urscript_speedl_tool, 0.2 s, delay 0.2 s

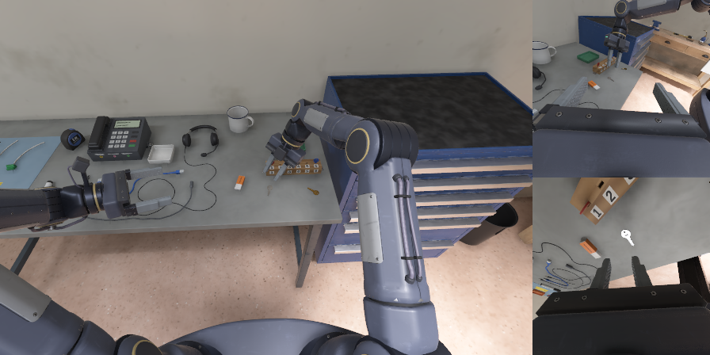R 19 626 551, -42 88 -20, 77 24 -59, 34. L -255 490 392, 88 20 42, 45 -14 -88, 110. Camera 709, 0 76 65, 100 0 0

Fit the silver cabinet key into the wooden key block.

speedl(in_tool([0.025, -0.007, 0.049, -0.61, -0.11, -0.40]), a=5) # right
rq_move(176) # right
speedl(in_tool([0.000, 0.000, 0.000, 0.00, 0.00, 0.00]), a=5) # left
rq_move(0) # left
